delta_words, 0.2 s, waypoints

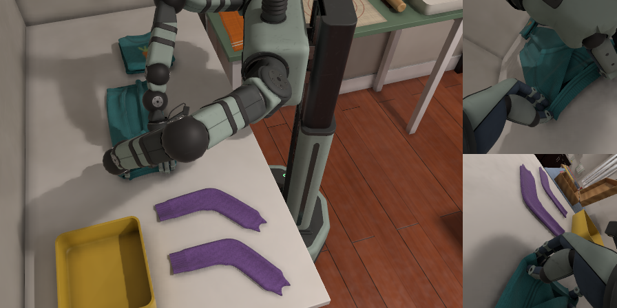R -183 988 789, -1 100 3, 20 4 -98, 12, tips 13 25 104, 18 47 106, 3 51 105, -10 50 102. L -308 987 764, -2 100 3, 35 4 -93, 9, tips 12 -25 105, 17 -47 105, 3 -47 105, -11 -47 102. Base. Camera 1001, 0 76 64, 100 0 0

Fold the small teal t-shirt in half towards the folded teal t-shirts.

R left 1 down 6 away 4 tipaway 0 close 12t500503500i499492499m500496500r500495500 L left 1 down 5 away 1 tipaway 0 close 9t500492499i500505500m500504500r500505500 B500500500
